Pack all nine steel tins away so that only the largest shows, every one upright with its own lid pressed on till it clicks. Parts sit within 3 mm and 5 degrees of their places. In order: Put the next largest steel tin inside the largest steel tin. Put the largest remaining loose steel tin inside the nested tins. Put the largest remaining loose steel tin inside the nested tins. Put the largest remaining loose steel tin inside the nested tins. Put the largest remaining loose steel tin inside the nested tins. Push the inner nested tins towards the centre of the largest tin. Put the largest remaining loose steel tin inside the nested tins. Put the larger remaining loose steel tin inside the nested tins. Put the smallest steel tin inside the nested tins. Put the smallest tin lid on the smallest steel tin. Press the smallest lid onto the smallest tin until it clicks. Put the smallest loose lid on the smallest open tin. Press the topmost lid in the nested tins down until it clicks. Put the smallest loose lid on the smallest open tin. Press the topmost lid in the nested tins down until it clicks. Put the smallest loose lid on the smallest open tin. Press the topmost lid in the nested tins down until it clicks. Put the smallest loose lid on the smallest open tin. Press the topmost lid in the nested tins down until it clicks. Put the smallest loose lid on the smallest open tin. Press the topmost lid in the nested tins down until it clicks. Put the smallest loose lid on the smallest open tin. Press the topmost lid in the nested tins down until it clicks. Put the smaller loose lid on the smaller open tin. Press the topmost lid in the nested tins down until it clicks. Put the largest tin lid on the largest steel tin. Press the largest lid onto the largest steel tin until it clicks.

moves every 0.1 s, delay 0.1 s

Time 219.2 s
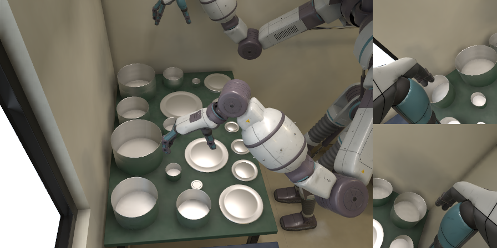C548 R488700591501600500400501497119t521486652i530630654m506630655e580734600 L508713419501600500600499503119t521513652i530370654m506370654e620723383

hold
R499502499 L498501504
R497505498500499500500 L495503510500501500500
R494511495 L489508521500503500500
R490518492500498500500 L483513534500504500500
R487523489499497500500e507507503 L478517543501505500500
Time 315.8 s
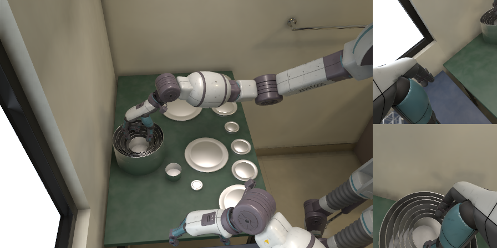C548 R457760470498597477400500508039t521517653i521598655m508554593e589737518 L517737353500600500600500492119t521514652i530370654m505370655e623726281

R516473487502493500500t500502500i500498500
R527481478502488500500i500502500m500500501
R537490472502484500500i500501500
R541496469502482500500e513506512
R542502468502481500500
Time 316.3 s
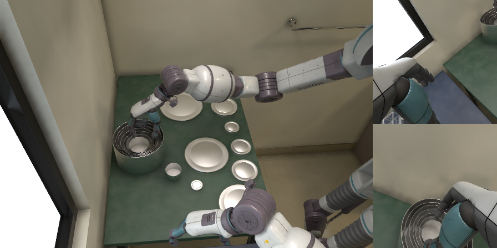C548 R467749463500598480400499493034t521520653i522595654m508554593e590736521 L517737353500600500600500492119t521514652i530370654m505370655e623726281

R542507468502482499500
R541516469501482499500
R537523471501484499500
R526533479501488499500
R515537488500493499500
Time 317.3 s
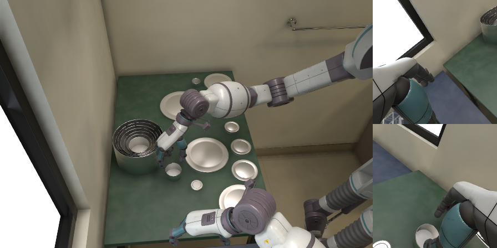C548 R492767444507599485410500457034t521520653i522596655m508554593e603745524 L517737353500600500600500492119t521514652i530370654m505370655e623726281

hold
hold
R501502501
R501505502
R502510503
R502514503
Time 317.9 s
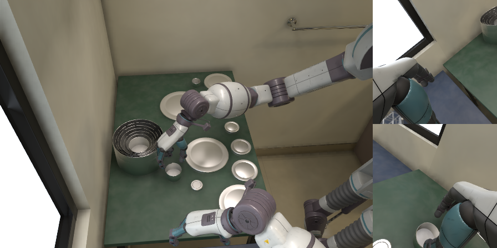C548 R492768445507599485410500457034t521520653i522596655m508554593e603745524 L517737353500600500600500492119t521514652i530370654m505370655e623726281

R501518502
R500517501
R500513500
R500508500
R500504500
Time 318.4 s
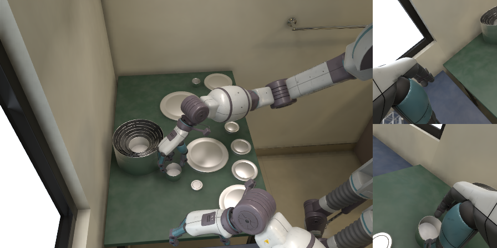C548 R493776445507599485410500457034t521520653i522596655m508554593e606747524 L517737353500600500600500492119t521514652i530370654m505370655e623726281

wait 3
Rt500504500i500496500
Rt500506500i500494500m500500498
Rt500506499m500500496
Rt500506499i501494499
Rt501506499i501494499
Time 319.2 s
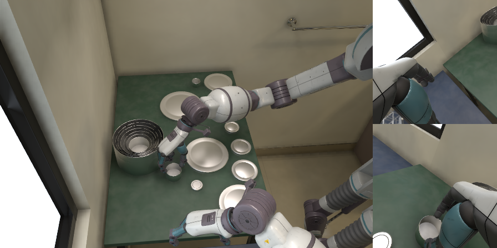C548 R493776445507599485410500457031t521522653i521594655m509554591e606748524 L517737353500600500600500492119t521514652i530370654m505370655e623726281

Rt501506499i501494499m500500498
R500501500t500506500i500494500m500500498
Rt500507500i500494500m500500498
R500500499i501493499m500500498
Rt500506499
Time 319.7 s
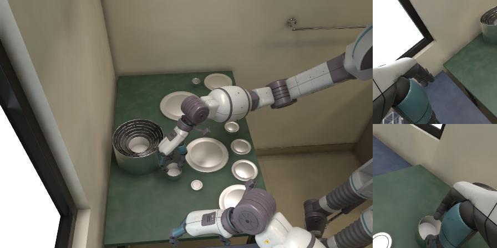C548 R493776445507599485410500457022t522529653i522588654m509554587e606747524 L517737353500600500600500492119t521514652i530370654m505370655e623726281

R500500500t500507499i501492499m500500498
R500499500t500508498i501491498
Rt500509498
R500498500t501510498i502490498m500500499
Rt501511498i501489498
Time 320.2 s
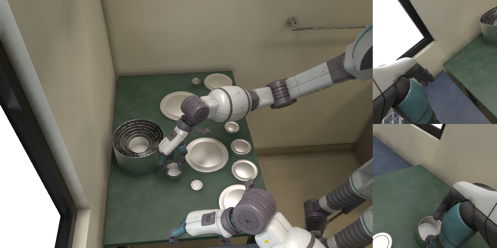C548 R493775445507599485410500457022t521529653i522588654m509554585e606747524 L517737353500600500600500492119t521514652i530370654m505370655e623726281

Rt501512497i501488497m500500498
Rt501513497i501487497
Rt501514497i502486497
Rt501515497i502485497m500501499
R500499500t501516496m500501499
R500495500t502517496i503484496m500501498
R500488500t502518496i503483496
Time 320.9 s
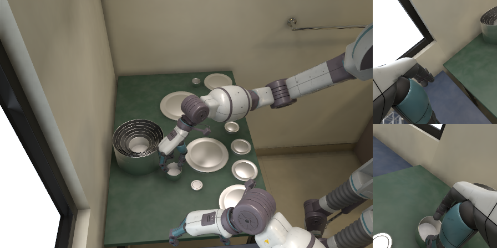C548 R493775445507599485410500457022t521529653i522587654m509555582e606747524 L517737353500600500600500492119t521514652i530370654m505370655e623726281

R500477500t502519495i503482495
R499467501t502520495i502481495m500500499
R497456502500501500500t502521495i502480495
R496449503500502500500t502522494i503479494m500500499
R491446506500504500500t502519495i503482495m500500498
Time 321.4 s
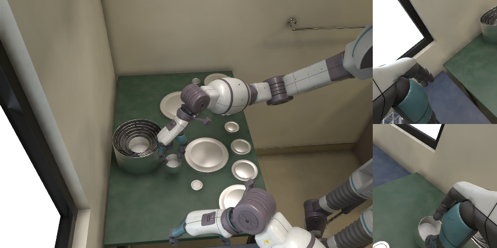C548 R492759446506599485409499458022t521529653i522587654m509556580e602744525 L517737353500600500600500492119t521514652i530370654m505370655e623726281

R487449509500505499500t501512498i501489498
R480456514500508499500t501507499i501493499
R473464518500511500500
R466479523500515500500
R462492527500517500500
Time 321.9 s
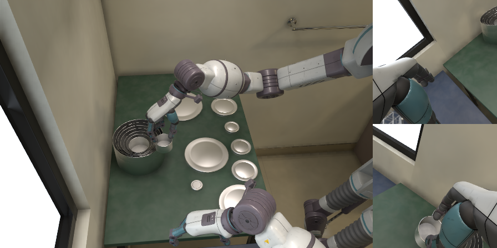C548 R482737452505599484404500471022t521529653i523587655m509556578e591735525 L517737353500600500600500492119t521514652i530370654m505370655e623726281

R459505530500518500500t501510498i501490498
R459510530501517501500t501513497i501488497
R463511526501516501500t501516496i502485496
R469509521501513501500t502518496i503483496
R478507515501510501500t502521495i503480495
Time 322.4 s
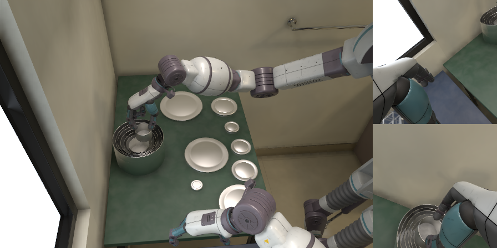C548 R462739466501599483400501500022t521529653i522587654m509556578e584730521 L517737353500600500600500492119t521514652i530370654m505370655e623726281

R487505510501506501500t502522494i503479494
R494502505500503501500
Rt501516496i502485496
Rt501508498i501492498m500501499
Rt501507499i501493499
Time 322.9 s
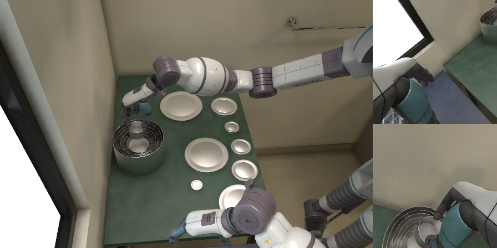C548 R457740470499599483400500508022t521529653i522587654m509556578e582729519 L517737353500600500600500492119t521514652i530370654m505370655e623726281

R500501499t501509498i501492498
R500504499501500500500t501512498i501489498m500499501
R499509500t501514497i502486497
R499518500t501517496i502484496
R499527500t502519495i503481495
R500537500t502522494i503479494e510511500
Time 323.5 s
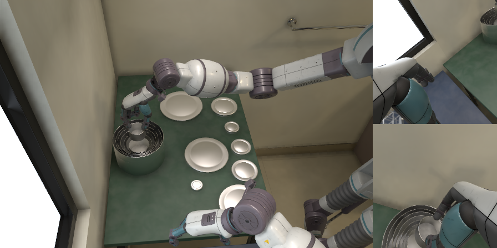C548 R457744470499599484400500508022t521529653i522588654m509556579e583730519 L517737353500600500600500492119t521514652i530370654m505370655e623726281

R500542500e511512500
R500540500
R500533499
R500522500
R500514500
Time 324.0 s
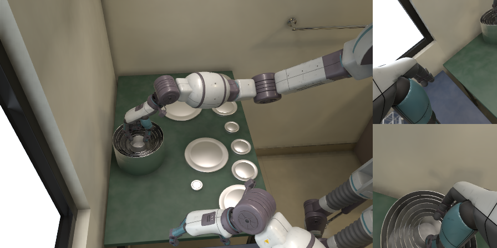C548 R457763469499599484400500508022t521529653i522588654m509556579e587735518 L517737353500600500600500492119t521514652i530370654m505370655e623726281

hold
hold
R500500501
hold
hold
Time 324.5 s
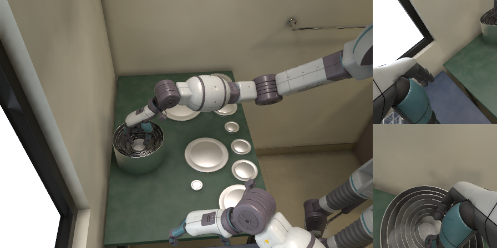C548 R457767470499599484400500508022t521529653i522588654m509556579e588737517 L517737353500600500600500492119t521514652i530370654m505370655e623726281

hold
R501502500
R501504500
R501506500
R500505499
R500504499
